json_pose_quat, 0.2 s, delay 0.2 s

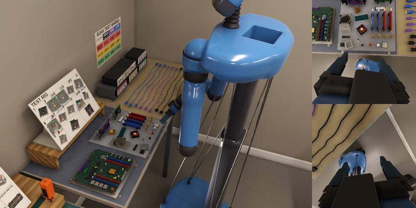R 360 -407 97, 0 0 -100, -29 -96 0, 94. L 267 119 178, 48 20 -85, 11 -98 -16, 94. Base. Camera -339 1248 1178, 42 -70 -58, -84 -55 5
{"right": {"position": [0.360, -0.407, 0.097], "rotation": [0.000, 0.989, -0.148, 0.002], "gripper": 0.094}, "left": {"position": [0.267, 0.119, 0.178], "rotation": [0.093, -0.962, -0.034, -0.253], "gripper": 0.094}, "base": [0.000, 0.000, 0.000]}

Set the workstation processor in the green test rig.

{"right": {"position": [0.360, -0.411, 0.095], "rotation": [-0.002, 0.989, -0.148, 0.001]}, "left": {"position": [0.267, 0.115, 0.179], "rotation": [0.098, -0.962, -0.033, -0.252]}, "base": [0.001, -0.001, -0.003]}
